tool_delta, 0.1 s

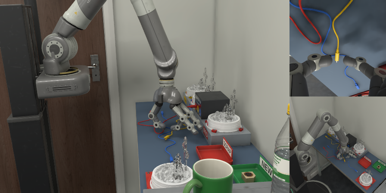R 76 463 1097, 0 99 -10, 87 -5 -49, 23, tips 0 -24 157, 30 125 156, 0 22 160, -30 125 157. Camera 1303, -1 28 96, 100 4 0

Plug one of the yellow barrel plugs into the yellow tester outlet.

R495501520500500497499t500500500i500500500m500500500r500500500
